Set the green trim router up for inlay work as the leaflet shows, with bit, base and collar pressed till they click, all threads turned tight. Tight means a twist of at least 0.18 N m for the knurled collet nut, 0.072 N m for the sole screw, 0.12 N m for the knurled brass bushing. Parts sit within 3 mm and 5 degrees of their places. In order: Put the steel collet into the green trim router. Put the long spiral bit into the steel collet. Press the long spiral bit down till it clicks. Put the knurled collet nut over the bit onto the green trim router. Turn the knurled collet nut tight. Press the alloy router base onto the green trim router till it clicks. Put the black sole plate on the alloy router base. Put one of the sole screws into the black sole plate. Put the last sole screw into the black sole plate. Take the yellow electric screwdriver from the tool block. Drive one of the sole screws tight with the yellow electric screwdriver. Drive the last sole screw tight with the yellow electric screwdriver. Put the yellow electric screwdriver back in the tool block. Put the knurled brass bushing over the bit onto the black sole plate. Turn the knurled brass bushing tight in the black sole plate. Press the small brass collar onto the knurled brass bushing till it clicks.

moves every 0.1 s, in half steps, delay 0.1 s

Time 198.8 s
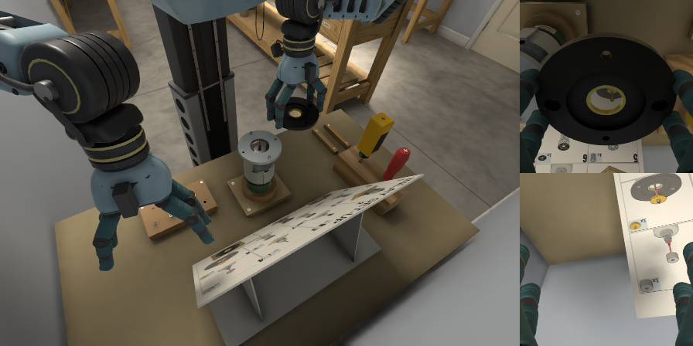C553 R467588286508595470596500529112t518434631i519566631m481566631r481434631e392527331 L520598366508599489586499550095t519555632i519444632m481444632r481556632e572557423

L410506425
L426532441
L455550463
L480552484
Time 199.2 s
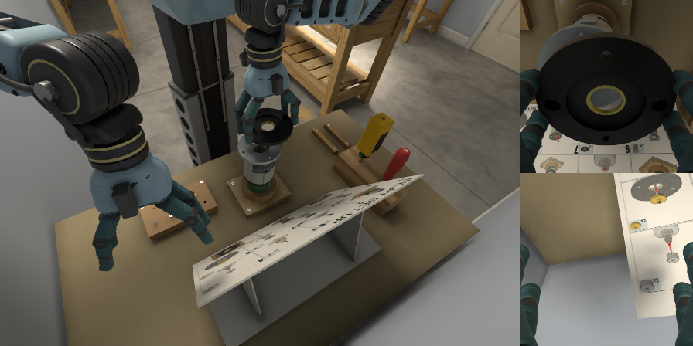C553 R467588286509595470596500529112t518434631i519566631m481566631r481434631e392527331 L505597353508599489586499550095t519555632i519444632m481444632r481556632e558553408

L497538497
L501522504
hold
hold
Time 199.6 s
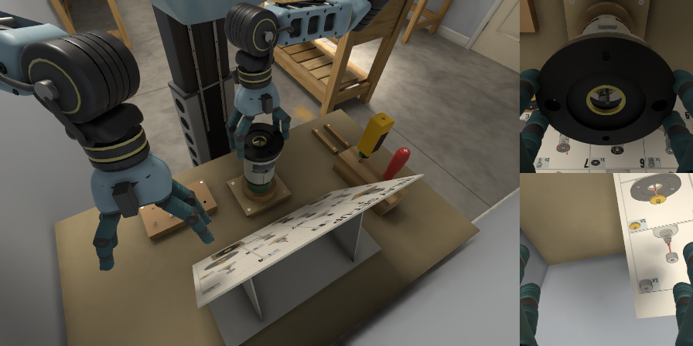C553 R467588286509595470596500529112t518434631i519566631m481566631r481434631e392527331 L502604350507599488586499550095t519555632i519444632m481444632r481556632e555555408

hold
hold
hold
L503498503498502501500
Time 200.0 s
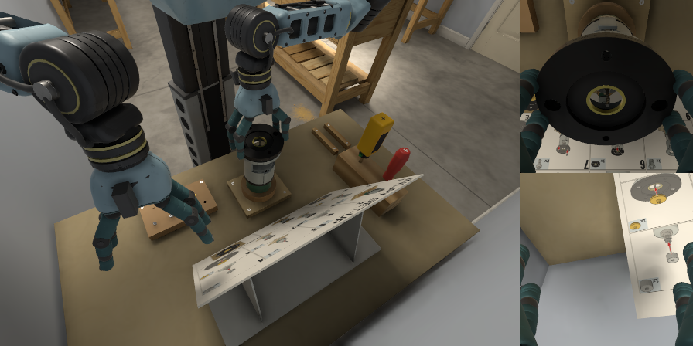C553 R467588286509595470596500529112t518434631i519566631m481566631r481434631e392527331 L502605350507599488586500550095t519555632i519444632m481444632r481556632e555555408

L503500503
L501502504
L499504504
L499506503
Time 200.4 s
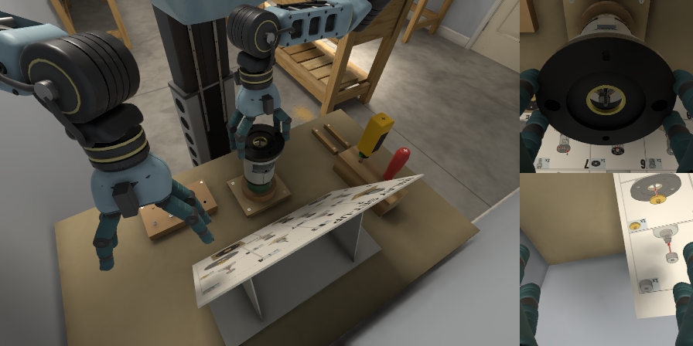C553 R467588286509595470596500529112t518434631i519566631m481566631r481434631e392527331 L502605350507599487587500549095t519555632i519444632m481444632r481556632e556555408

L501506502
L501506502
L501506504
L501506504
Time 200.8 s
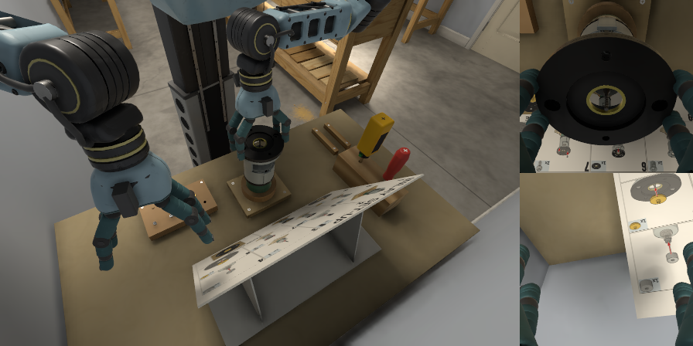C553 R467588286509595470596500529112t518434631i519566631m481566631r481434631e392527331 L502606351507599487587500549095t519555632i519444632m481444632r481556632e556556408

L501506502
L501504502
L501504502
hold
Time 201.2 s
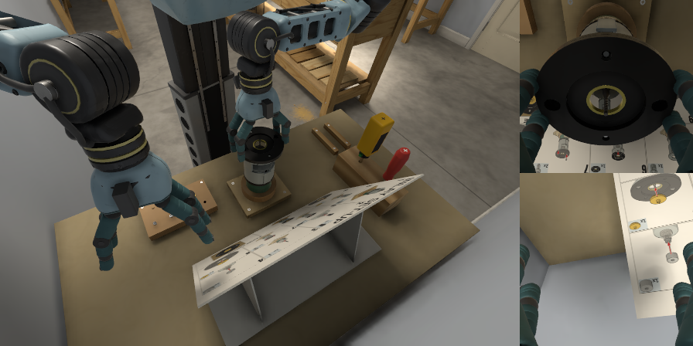C553 R467588286509595470596500529112t518434631i519566631m481566631r481434631e392527331 L502607351507599487587500549095t519555632i519444632m481444632r481556632e556556409

hold
L501498502
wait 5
R497506510t500508500i500492500m500493500r500507500 Lt499488501i501520502m501520502r501481502
R493516515503500501500t500512500i500488500m500488500r500512500 Lt500497501i500506501m500506501r500495501
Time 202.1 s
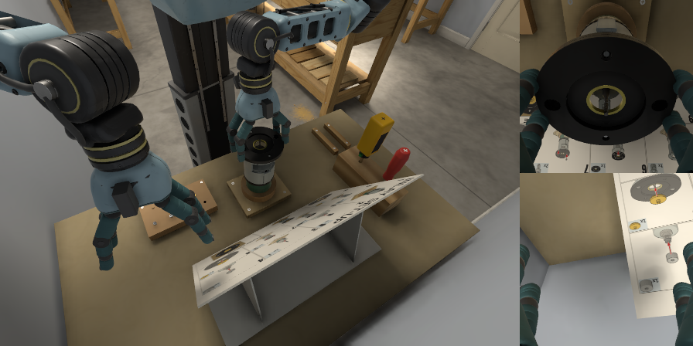C553 R467588286509595470596500529112t518434631i519566631m481566631r481434631e392527331 L502607351507599487587500549095t519555632i519444632m481444632r481556632e556556409

R489526523504502501500t500512500m500488500 L501500504t500501500i500499500m500499500r500501500
R488532527507502502500t500511500i500490499m500489500r500510499 Lt500503500i500497500m500497500r500503500
R485536531507502502500t500512499i500490499m500489499r500510499 Lt500505500i500495500m500495500r500505500
R485540535507502502500t500512495i500489499m500489497r500510499 L501494502t500510500i500491500m500492500r500509500
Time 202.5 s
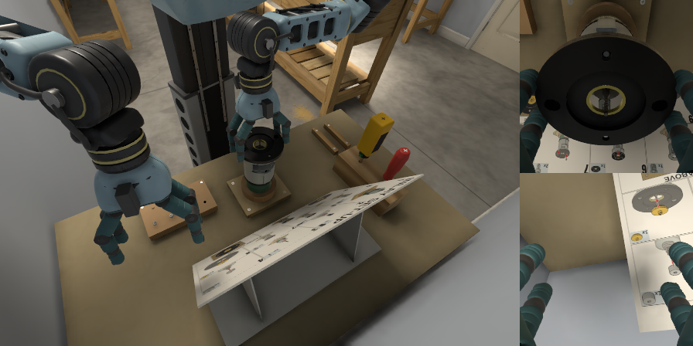C553 R465592288508596472596500528091t518447631i519554632m481553631r481446632e391527332 L502607351507599487587500549099t519557631i519442631m481442631r481558631e556556409

R483544536507502502500t500512488i500488492m500489491r500511492 L499470503t500508500r500507500
R482546538507502502500t500516483i500487487m500485485r500513487 L504442505497500499500t500504500i500496500
R482546538507500502500t500514485i500484483m500485484r500517483 L532428512
R482546538508502504500t500511489i500487485m500487486r500514485 L567430521495500498500
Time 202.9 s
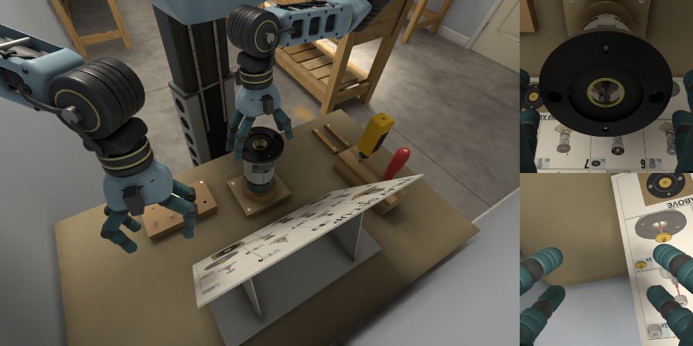C553 R463599294507597476596500527060t519464621i519540626m481539625r481459626e390526333 L502603350507599487587500549112t519567631i519433631m481434631r481566631e556555408

R484546538508502504500t500509494i500490489m500491490r500510489 L599446529494498496500
R484546538508502504500t500509497i500491493m500492494r500508493 L618460535494498496500
R484548538509502501500t500509499i500491497m500491497r500508497 L626474539494498496500
R481548536509502501500i500490498m500491498r500510498 L628480538494498496500
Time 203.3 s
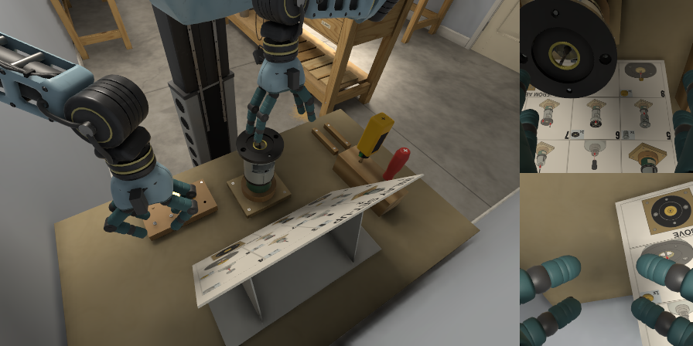C553 R460607300505598480597501526032t519478610i519526611m481525610r481474611e389526334 L516593354509598484587501550112t519566631i519434631m481434631r481566631e567552414

R481548536507502502500t500504499i500497498m500497498r500503498 L628484538494498494500
R481546536507502502500t500508496i500490494m500491494r500510494 L630486537494498494500
R483548536507502502500t500502499i500497499m500497499r500503499 L630488537494500494500
R483548536507500502500t500504497i500491496m500492496r500509496 L630490537494500496500
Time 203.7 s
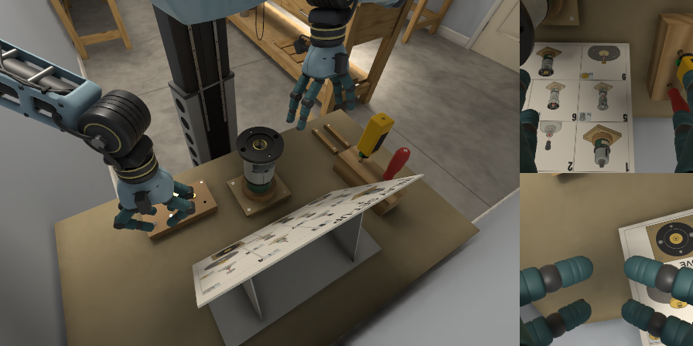C553 R456616306504599485597500525017t519485608i519518608m481518608r481482608e389527334 L537590360511597480586501551112t519566631i519434631m481434631r481566631e580550428

R483548536507502502500t500496502i500501503m500501503r500499503 L630492537494498496500
R482548534507502502500 L628494538494498496500
R482548534509502501500 L625494537494498494500
R484550533510502503500 L616496536494498494500
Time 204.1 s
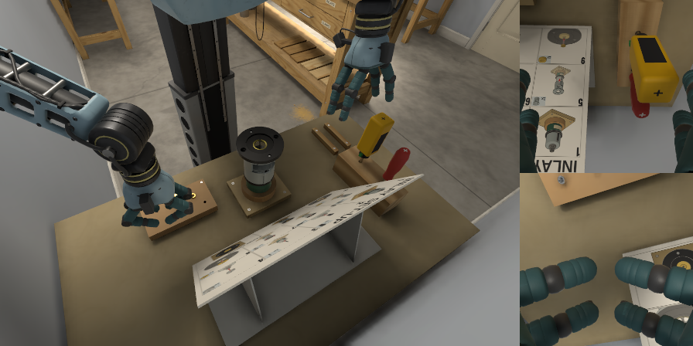C553 R454624311503599489597500524013t519485608i519514608m481514607r481486608e389528334 L559589365513596476586501551112t519566631i519434631m481434631r481566631e588547445

R484550533 L597496529
R484550533507502502500 L574498523497498497500
R485550529507502502500 L543498513
R484552527509502501500 L520498508
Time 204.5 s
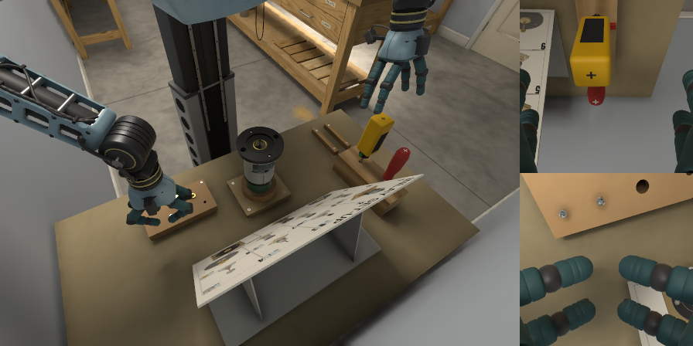C553 R451633317501600493597500523016t519484609i519516609m481516609r481484609e391531332 L577588370515595473586500551112t519566631i519434631m481434631r481566631e591545457

R487550524507500502500
R488546521507500502500
R493540515
R495534510504502501500
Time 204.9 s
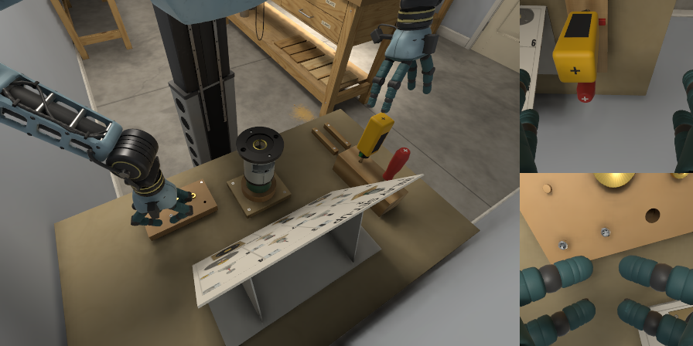C553 R449642320500600498597500523016t519484609i519516609m481516609r481484609e393535331 L579588371516595473586500552112t519566631i519434631m481434631r481566631e591544459

R498526505
R499520504
R499512503
hold
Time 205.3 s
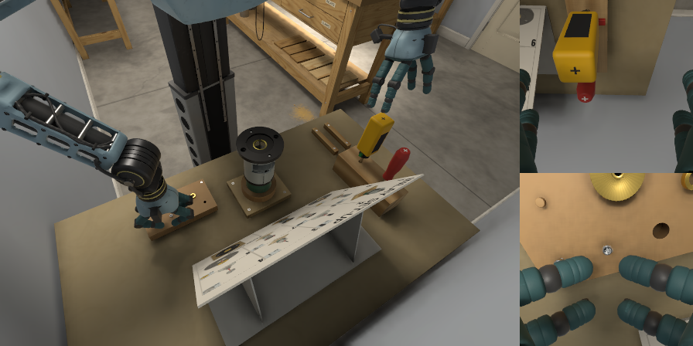C553 R448647322500600500598500522016t519484609i519516609m481516609r481484609e395538330 L579588371516595473586500552112t519566631i519434631m481434631r481566631e591544459

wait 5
R500498500
hold
hold
hold
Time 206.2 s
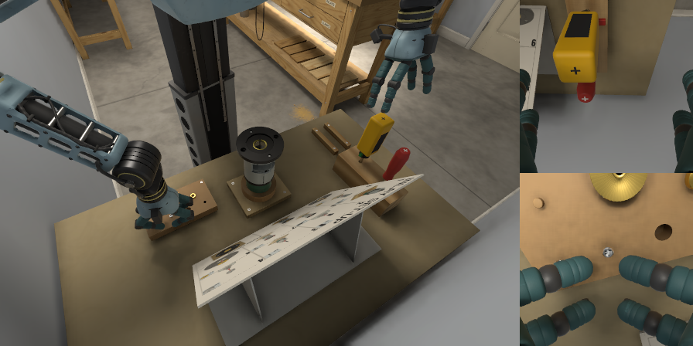C553 R448648321500600500598500522016t519484609i519516609m481516609r481484609e395538330 L579588371516595473586500552112t519566631i519434631m481434631r481566631e591544459

R501512504
R501522504
R501524504
R501518502
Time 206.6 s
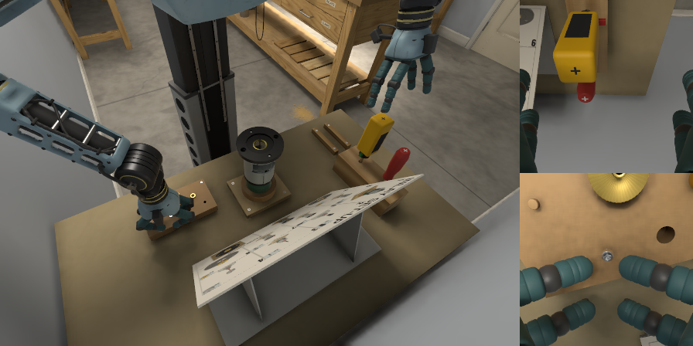C553 R448650321500600500598500522016t519484609i519516609m481516609r481484609e395539330 L579588371516595473586500552112t519566631i519434631m481434631r481566631e591544459

hold
hold
hold
hold
Rt500505500i500495500m500495500r500505500
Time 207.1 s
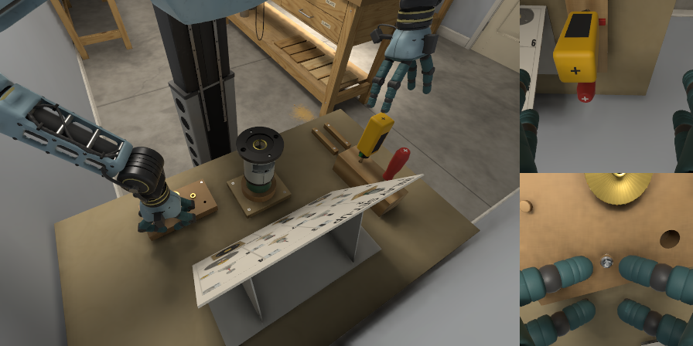C553 R448652321500600500598500522016t519484609i519516609m481516609r481484609e396541329 L579588371516595473586500552112t519566631i519434631m481434631r481566631e591544459

hold
Rt500505500i500495500m500495500r500505500
Rt500505500i500495500m500495500r500505500
Rt500505500i500495500m500495500r500505500
